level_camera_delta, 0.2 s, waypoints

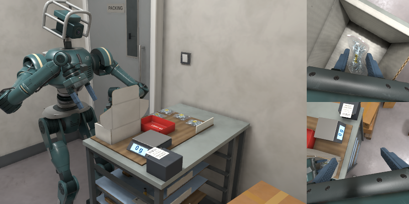R -280 372 1075, 48 86 -14, -27 -1 -96, 110. L -207 619 1315, 0 93 -35, -89 16 42, 42. Base. Camera 664, 0 32 95, 100 -2 0

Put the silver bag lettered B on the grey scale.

L501467504500499500500 B500500500
